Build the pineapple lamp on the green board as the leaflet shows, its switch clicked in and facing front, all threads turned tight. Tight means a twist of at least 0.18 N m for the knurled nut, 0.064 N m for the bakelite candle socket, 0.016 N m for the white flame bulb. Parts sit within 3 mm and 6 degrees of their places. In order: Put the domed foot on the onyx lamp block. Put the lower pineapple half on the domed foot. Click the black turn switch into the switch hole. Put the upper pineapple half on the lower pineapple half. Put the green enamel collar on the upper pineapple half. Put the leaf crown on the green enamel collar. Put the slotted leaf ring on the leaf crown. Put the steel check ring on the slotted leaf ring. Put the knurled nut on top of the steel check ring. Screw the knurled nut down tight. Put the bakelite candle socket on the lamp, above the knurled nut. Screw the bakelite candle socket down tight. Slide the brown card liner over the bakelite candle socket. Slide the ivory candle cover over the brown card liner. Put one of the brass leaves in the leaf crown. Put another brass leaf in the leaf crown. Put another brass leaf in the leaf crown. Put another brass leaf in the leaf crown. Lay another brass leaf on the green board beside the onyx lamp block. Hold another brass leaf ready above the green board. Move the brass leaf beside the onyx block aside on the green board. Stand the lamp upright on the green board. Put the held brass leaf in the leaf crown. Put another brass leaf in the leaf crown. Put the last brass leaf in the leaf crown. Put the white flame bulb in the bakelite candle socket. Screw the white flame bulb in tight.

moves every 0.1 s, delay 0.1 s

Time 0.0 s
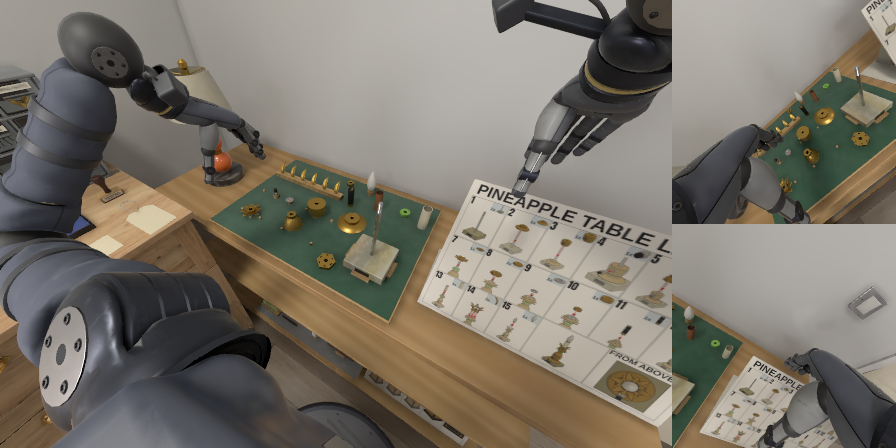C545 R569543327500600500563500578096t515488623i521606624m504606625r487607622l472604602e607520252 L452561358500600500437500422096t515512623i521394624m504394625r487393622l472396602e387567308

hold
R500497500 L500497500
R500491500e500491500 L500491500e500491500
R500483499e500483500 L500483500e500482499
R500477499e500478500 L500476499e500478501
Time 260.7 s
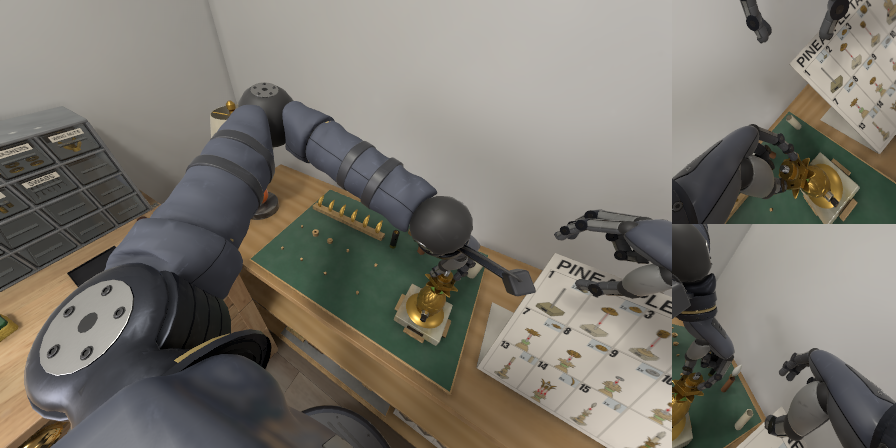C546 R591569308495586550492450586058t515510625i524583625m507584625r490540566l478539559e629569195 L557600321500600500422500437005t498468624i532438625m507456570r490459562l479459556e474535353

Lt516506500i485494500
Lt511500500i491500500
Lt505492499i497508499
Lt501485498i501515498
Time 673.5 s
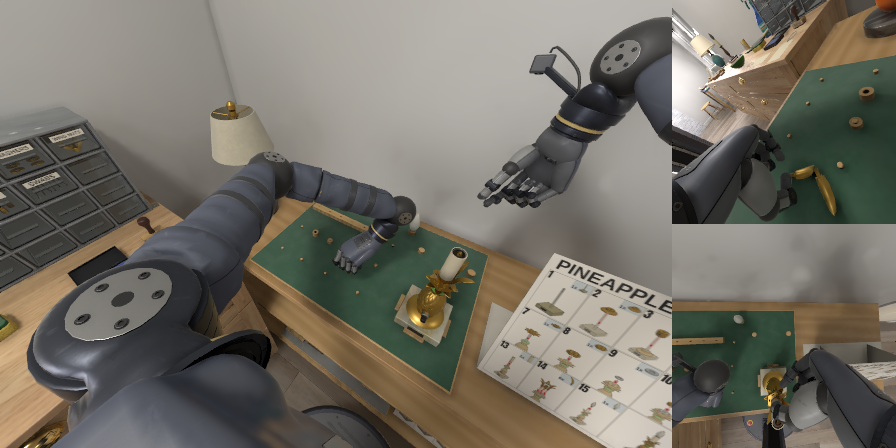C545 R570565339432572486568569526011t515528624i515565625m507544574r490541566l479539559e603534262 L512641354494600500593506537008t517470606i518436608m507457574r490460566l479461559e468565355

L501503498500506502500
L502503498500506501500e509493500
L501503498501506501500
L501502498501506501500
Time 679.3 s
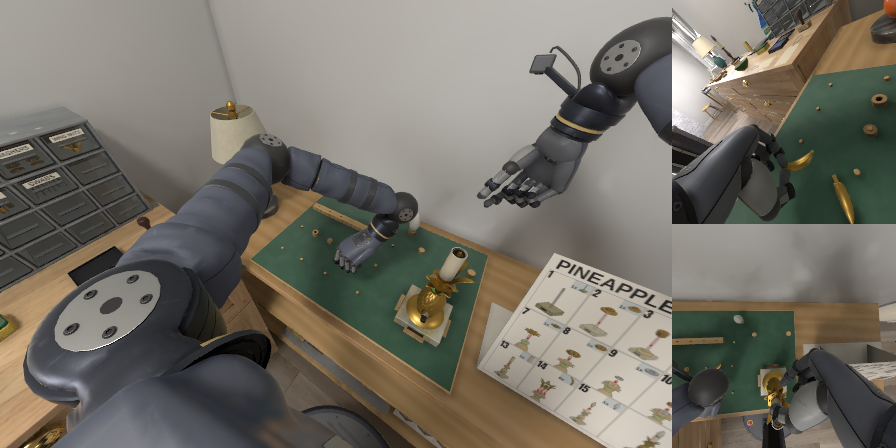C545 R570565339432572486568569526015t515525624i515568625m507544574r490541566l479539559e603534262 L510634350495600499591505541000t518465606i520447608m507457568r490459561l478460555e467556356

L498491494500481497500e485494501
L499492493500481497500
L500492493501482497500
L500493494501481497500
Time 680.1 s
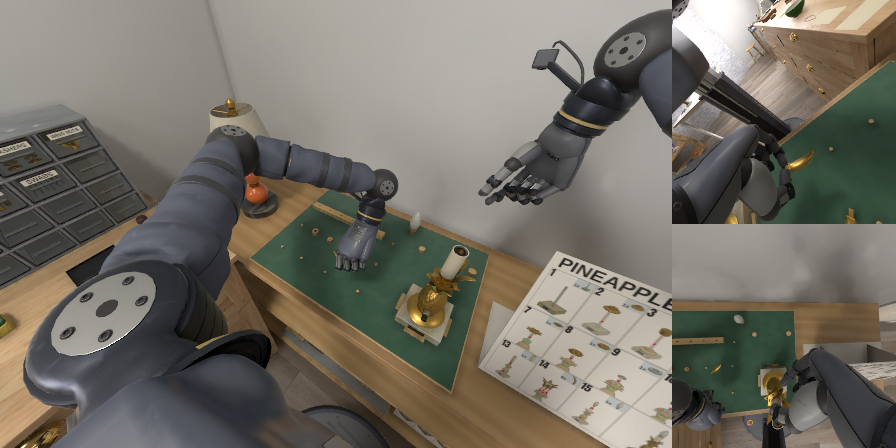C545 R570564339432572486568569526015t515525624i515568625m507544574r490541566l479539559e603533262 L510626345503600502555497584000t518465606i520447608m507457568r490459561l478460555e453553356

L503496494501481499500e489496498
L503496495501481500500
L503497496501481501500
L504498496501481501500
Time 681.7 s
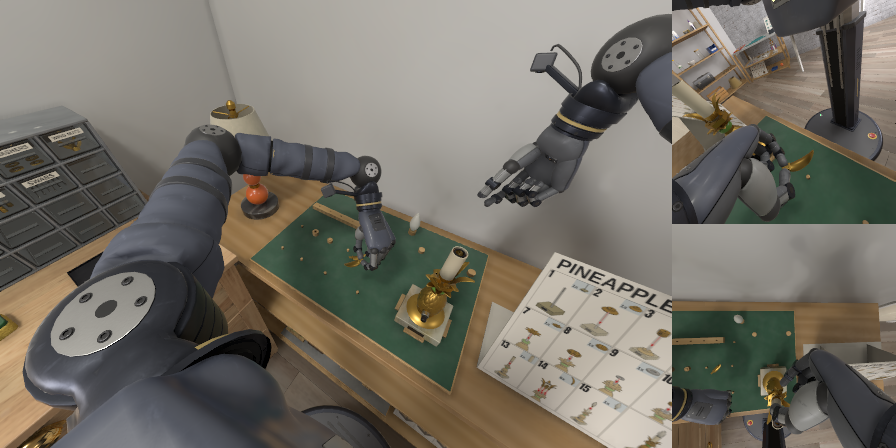C545 R570565339432572486568569526015t515525624i515568625m507544574r490541566l479539559e603534262 L518619341481597487452503588000t518465606i520447608m507457568r490459561l478460555e445552355

R499499500500498499500 L507493503490485506500
R497499501500496498500 L507493503490485506500e504499501
R493498503501493496500 L507492503489486506500
R491497503501490494500 L507492503488486506500
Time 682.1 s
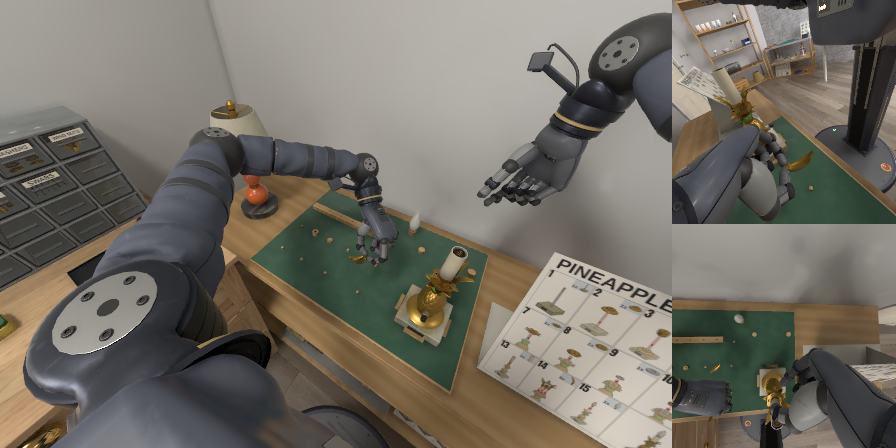C545 R570565339434573484568568528015t515525624i515568625m507544574r490541566l479539559e602533263 L521616341477592469433509573000t518465606i520447608m507457568r490459561l478460555e446553355

R488497504501486493500 L507492503488487505500
R487497505501484492500 L507492503488487505500
R486497504502484491500 L507492503487487504500e499516499
R486498504503484491500 L507491503486488503500e497522498
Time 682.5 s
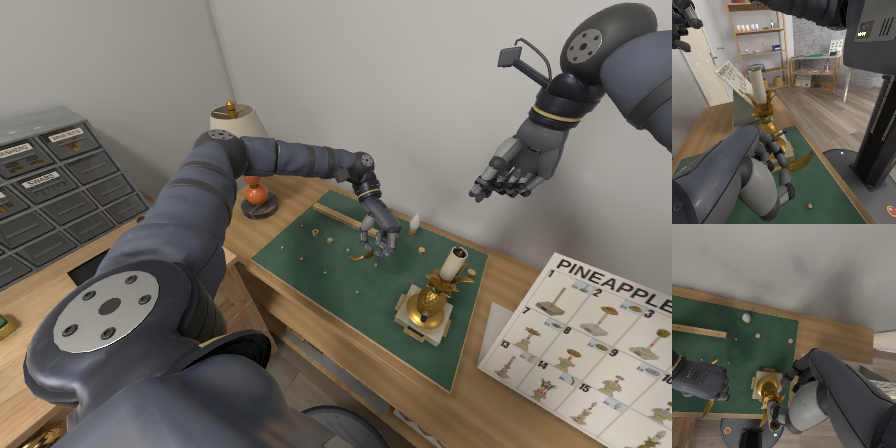C545 R566564341445580473567560543015t515525624i515568625m507544574r490541566l479539559e596531267 L524612342478583448419514556000t518465606i520447608m507457568r490459561l478460555e448555355

R485499503503484491500e487486504 L507491503485488503500e497522497
R485499503503483491500e487484503 L508490503485489503500e497522497
R485498503503483491500 L508490503485489502500e497520496
R484499503504484492500 L508490503484490501500e498522495
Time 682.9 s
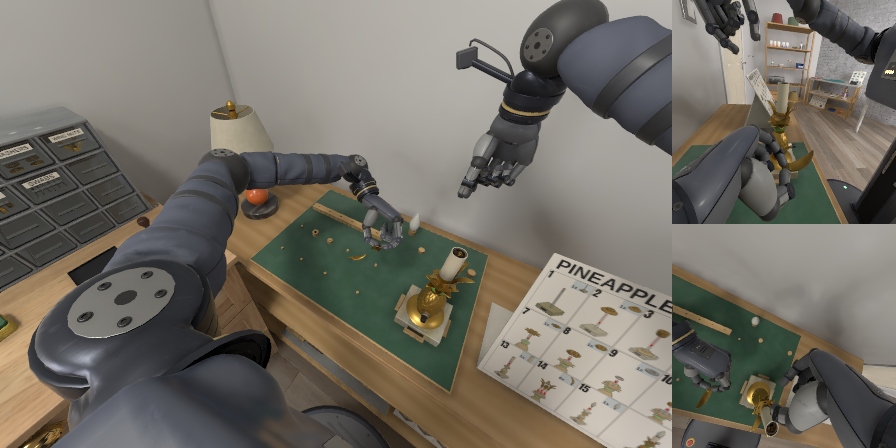C545 R560564342465587466562549561015t515525624i515568625m507544574r490541566l479539559e591525269 L528608343486568428409520537000t518465606i520447608m507457568r490459561l478460555e446564354

R485500502504484492500 L508489503484490501500e497523494
R485500502504484492500 L508489502484490500500e497522494
R484500501505484492500 L509489502483491499500e497522492
R483500501506484492500 L509489501483491499500e499524492
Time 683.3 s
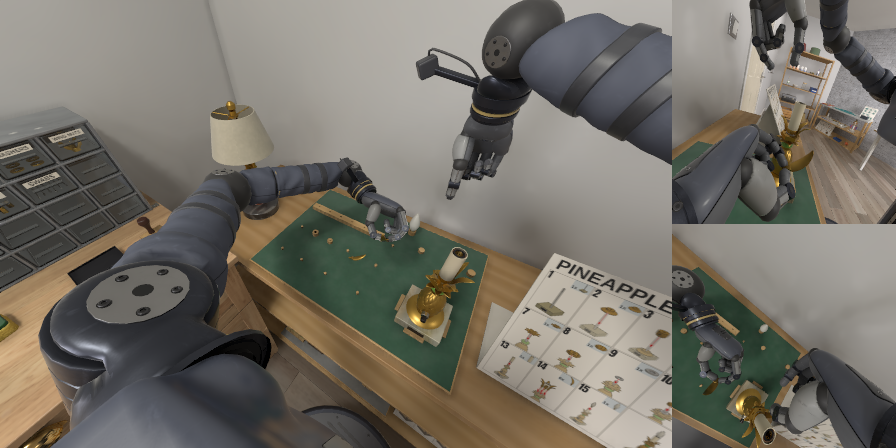C545 R554564343485592464550538578015t515525624i515568625m507544574r490541566l479539559e587523270 L532603343498549413405526517000t518465606i520447608m507457568r490459561l478460555e445574351

R484501500506484492500 L509488501483492498500e499524491
R484501500506484492500 L509488501483492497500e499524490
R483501499506484493500 L509488501484493497500e500523490
R482501499506484493500 L509489501485494496500e501521490
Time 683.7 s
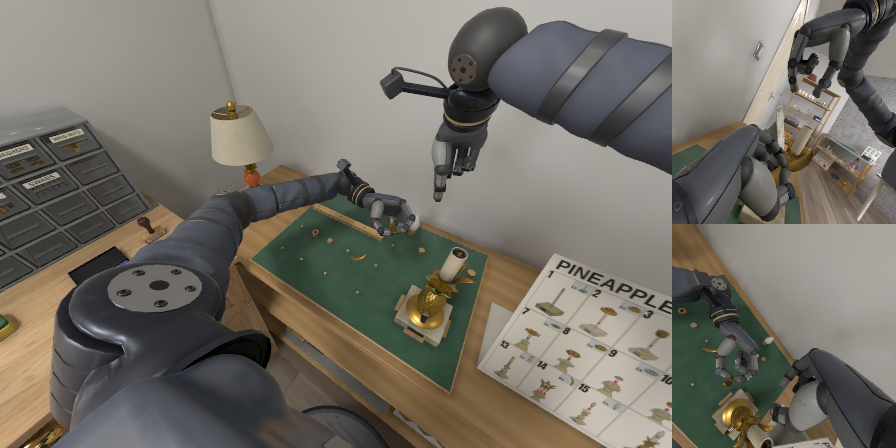C545 R548565344505596471533525591015t515525624i515568625m507544574r490541566l479539559e585521270 L537597344510525404405531498000t518465606i520447608m507457568r490459561l478460555e445584348

R483502498507485493500 L508490501487495496500e502519491
R483503498508485494500 L506492500489496497500e502517491
R484503497508485495500 L504494499493497498500e501514492
R485505497507485496500 L503497499496498499500e502509495
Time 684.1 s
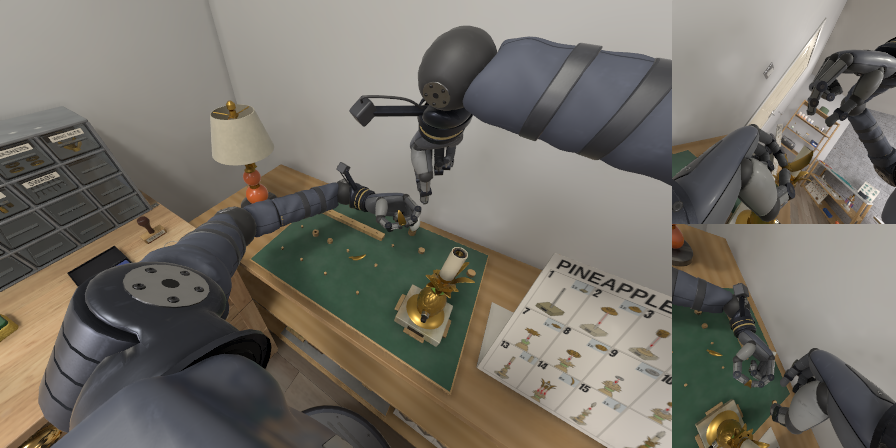C545 R541565344520597484513513598015t515525624i515568625m507544574r490541566l479539559e585520269 L540591344518505402407534484000t518465606i520447608m507457568r490459561l478460555e445592343

R488508497506488497500
R492511498505491498500
R496511499503494499500 L500500500
R500509499e506511501
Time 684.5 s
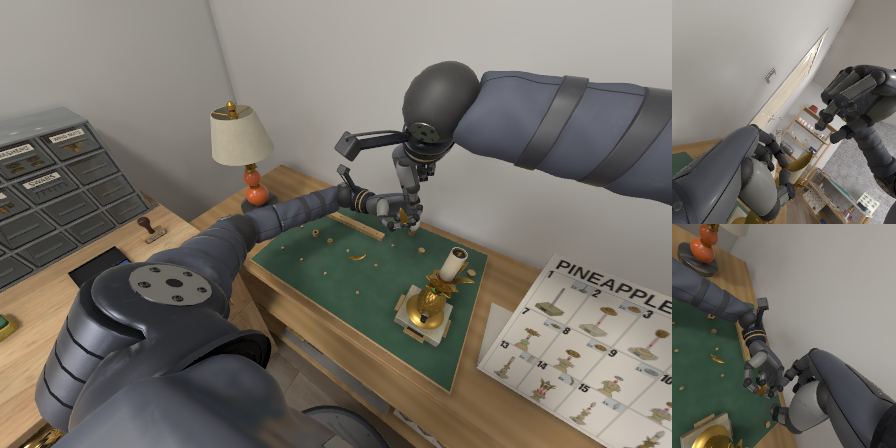C545 R536569343527596498495504600015t515525624i515568625m507544574r490541566l479539559e588521269 L541591344520501402408534482000t518465606i520447608m507457568r490459561l478460555e446595342

R501505499
R500502499500500500500
hold
hold
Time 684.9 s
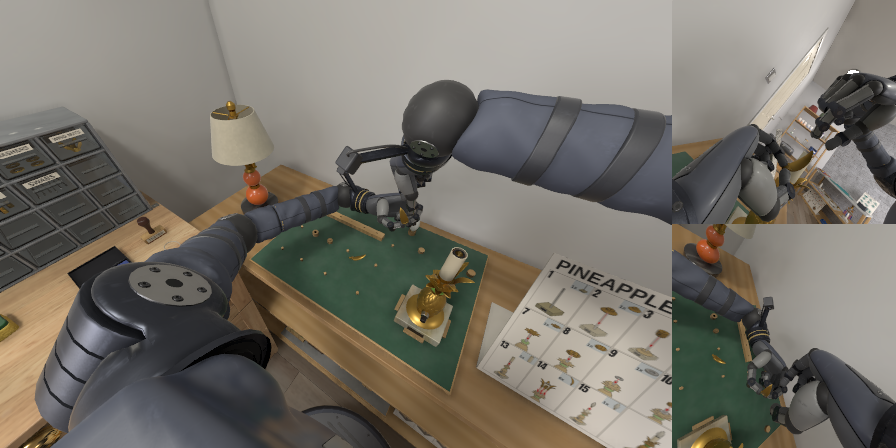C545 R536571343527596499493503600015t515525624i515568625m507544574r490541566l479539559e589523269 L541591344520501402408534482000t518465606i520447608m507457568r490459561l478460555e446595342

hold
hold
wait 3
R500500501499501500500t501502500i500499500
R499501502497503500500m500499499r500500499l500500499
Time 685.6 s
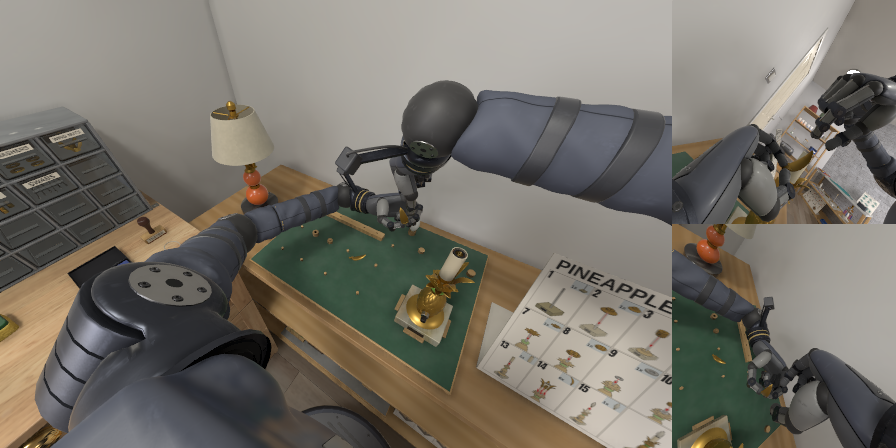C545 R536571343527596499493503600015t515525624i515568625m507544574r490541566l479539559e589523269 L541591344520501402408534482000t518465606i520447608m507457568r490459561l478460555e446595342

R498501503496504500500t500501500m500499500r500500501l501500500
R498501504496504501500t500501500i500499500m500500499r500500499l500500499
R498501504496504501500t500502500i500498500m500500501r500500501l500500501
R499502503496505500500t500501500i500499500m499500500r500500499l500501500
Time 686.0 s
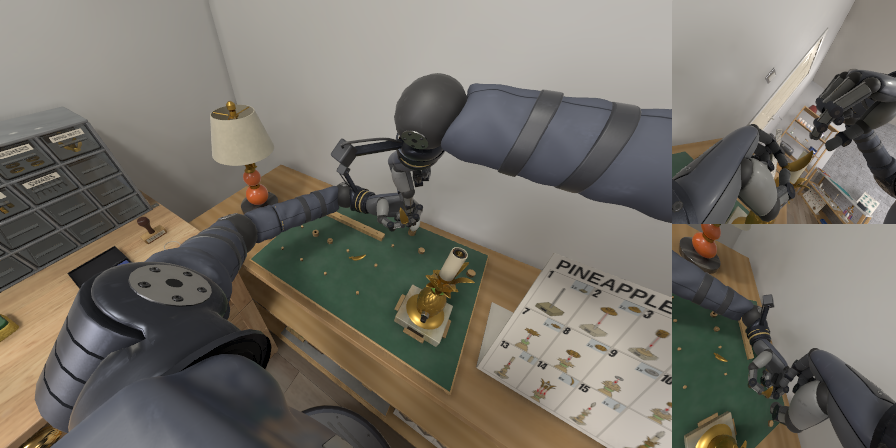C545 R535572344527596493498508600013t515527624i515567625m507543573r490540566l479539559e586524271 L541591344520501402408534482000t518465606i520447608m507457568r490459561l478460555e446595342

R498502503496505500500t500501500i500499500m500500499l500500499
R498501504496504501500t500501500i500499500m500500501r499500500l501500500
R498501504496504501500m500500499r500500499l500500499
R498502503496504500500t500499500i499500500m500500501r500500501l500500501
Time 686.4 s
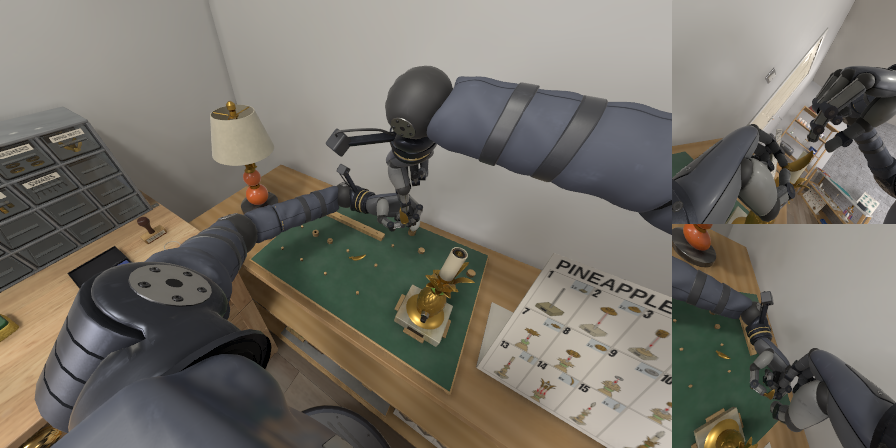C545 R534573345525596485504514599011t515528624i516565625m506543573r490540565l479539559e581524274 L541591344520501402408534482000t518465606i520447608m507457568r490459561l478460555e446595342

R500505502497503500500t500501500i500499500m500500499r501500500l501500500
R501509500498502500500t500499500i499500500m500500501r500500501l500500501
R503512498499502500500t500502500i500498500m500501500r499500500l500500499
R504514497t499500500i499500500m500500501r499500501l500500501
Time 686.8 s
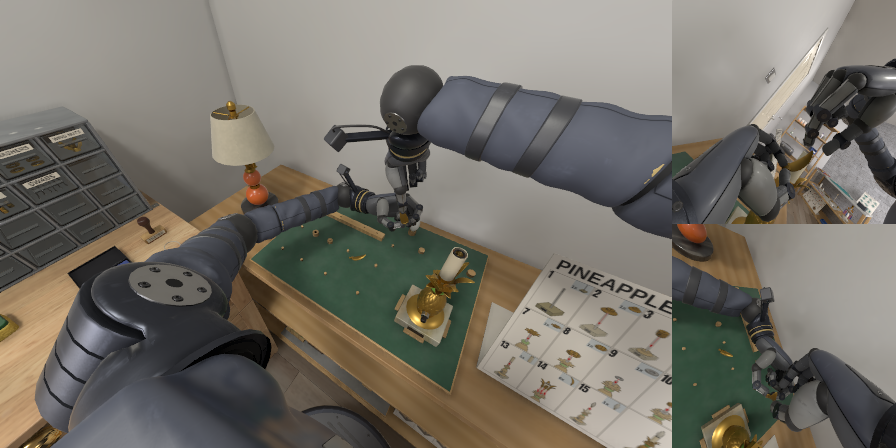C545 R534575346524595479509519598010t515529624i515565625m506543573r491540565l479539559e579526275 L541591344520501402408534482000t518465606i520447608m507457568r490459561l478460555e446595342

R504512497
R503509498i500501500
R501505499
hold
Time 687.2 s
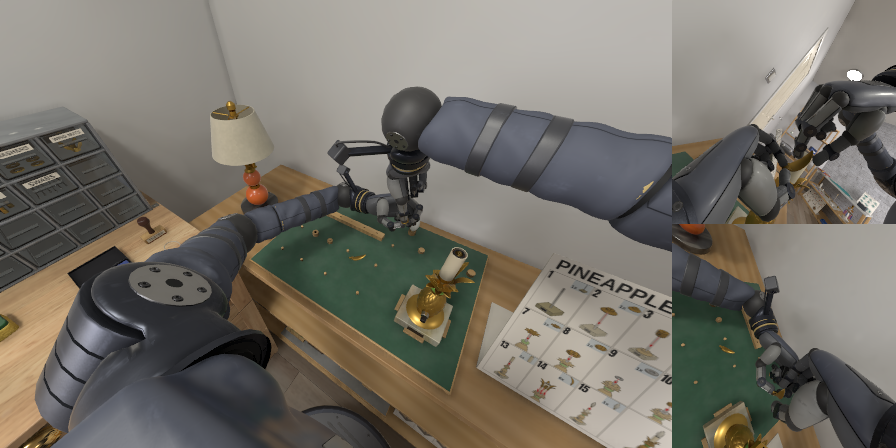C545 R535580345524595479510519598010t515529624i515565625m507543574r490540566l479539560e580528275 L541591344520501402408534482000t518465606i520447608m507457568r490459561l478460555e446595342

hold
hold
Rt500504500i500495500
hold
Rt500504500i500495500
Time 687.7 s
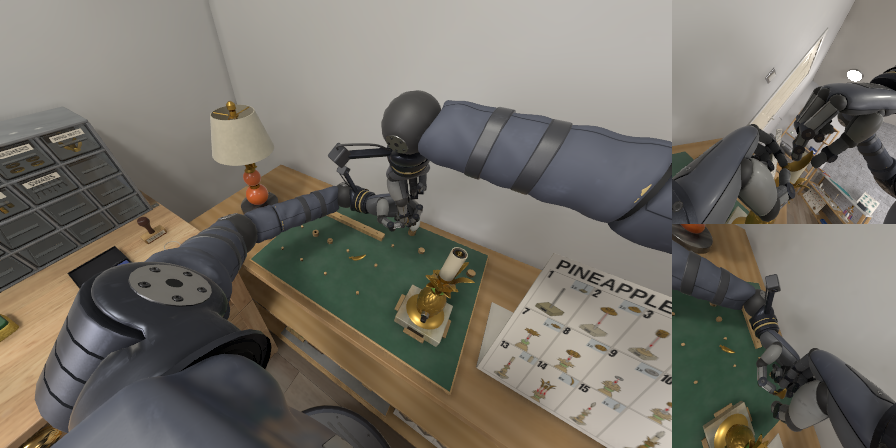C545 R535581345524595479510519598009t515529624i515564625m507543574r490540566l479539560e581528275 L541591344520501402408534482000t518465606i520447608m507457568r490459561l478460555e446595342

Rt500504500i500495500
Rt500504500i500495500
Rt500504500i501494500
Rt500504500i501494500
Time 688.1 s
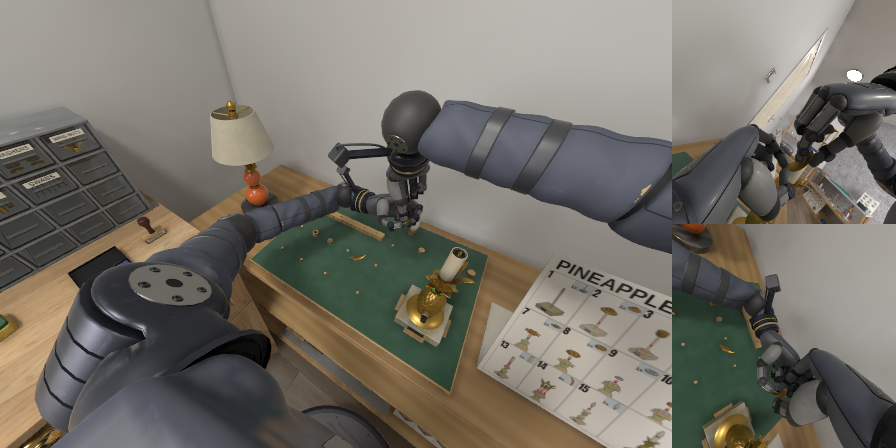C545 R535580345524595479510519598001t515535624i516557626m507543574r490540566l479539560e581528275 L541591344520501402408534482000t518465606i520447608m507457568r490459561l478460555e446595342

Rt500504500i501495499
Rt500501500i500497499
Rt500502499i500497499m500500499r500500499l500500499
Rm500500498r500500498l500500498
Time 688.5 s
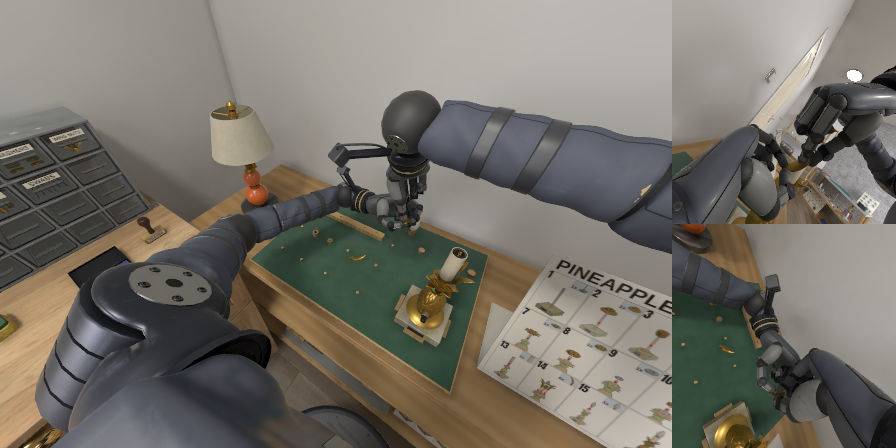C545 R535580345524595479510519598000t515537625i516553626m506543574r490540566l479539560e581528275 L541591344520501402408534482000t518465606i520447608m507457568r490459561l478460555e446595342

hold
Rr500500498
hold
hold
Li500501500
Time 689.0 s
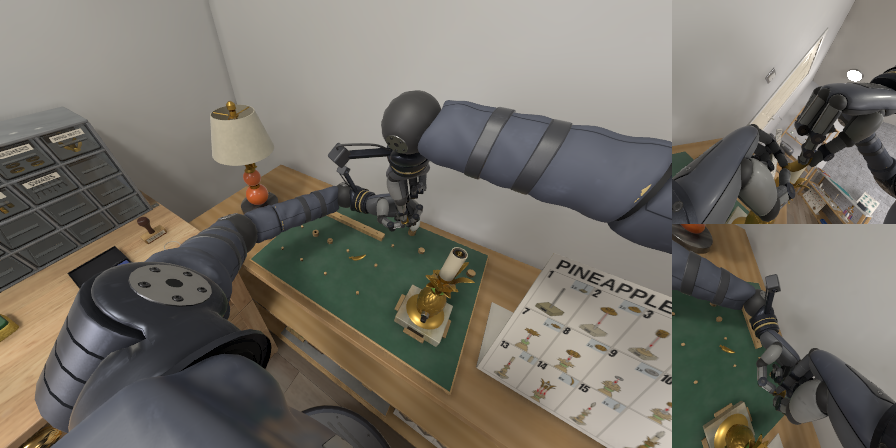C545 R535580345524595479510519598000t515537624i516553626m506543572r490540564l478539558e581528275 L541591344520501402408534482000t518465606i520447608m507457568r490459561l478460555e446595342

Lt500499500i500501500
Lt500502500i500498500
Lt500504501i500497500
Lt500504500i500496499
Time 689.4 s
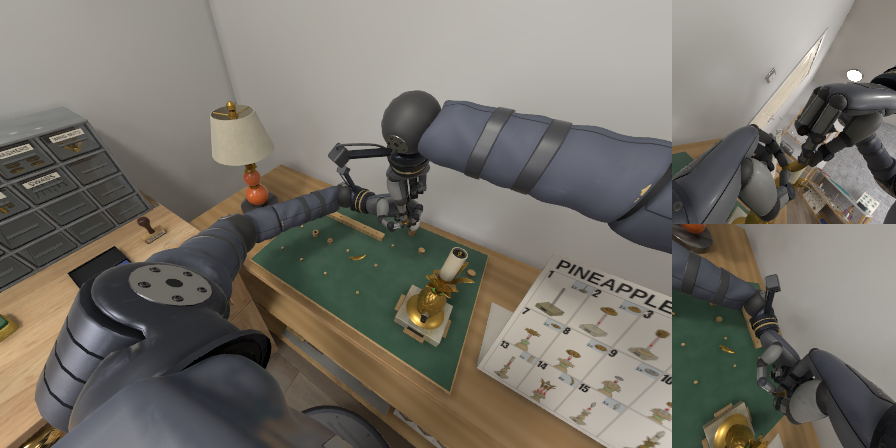C545 R535580345524595479510519598000t515537624i516553626m506543572r490540564l478539558e581528275 L541591344520501402408534482000t518466606i520446608m507457568r490459561l478460555e446595342

Lt500508500i499490500m500500502r500500501l500500501
Lt500505500i499490499m500500504r500500502l500500502
Lt500502500i498493500m500500504
Lt500499500m499500503r500500502l500500502
